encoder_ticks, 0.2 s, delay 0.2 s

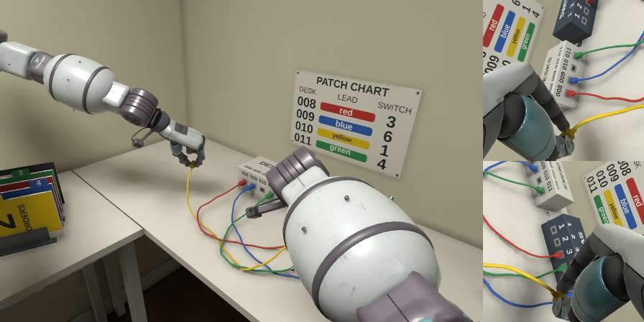R joints 85 41 -83 115 36 -61 20, 693 -26 150, 37 -22 -90, 58 81 4, 2, tips 20 41 153, 25 70 155, 9 56 79. L joints -31 94 25 126 36 -41 30, 580 455 145, 24 35 -91, -88 48 -4, 1, tips 20 -43 153, 24 -72 155, 9 -56 79. Torso joints 530. Base. Camera 246 -437 611, 45 78 -44, 87 -50 1
3011,2511,1107,3355,2460,1353,2274,2,20,41,153,25,70,155,9,56,79,1695,3121,2329,3477,2452,1578,2386,1,20,-43,153,24,-72,155,9,-56,79,530,0,0,2048

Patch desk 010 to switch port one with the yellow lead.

3075,2468,1078,3272,2639,1488,2048,0,24,58,148,27,55,150,9,56,79,1688,3219,2341,3419,2613,1728,2211,0,23,-60,148,26,-57,149,9,-56,79,530,0,0,2048
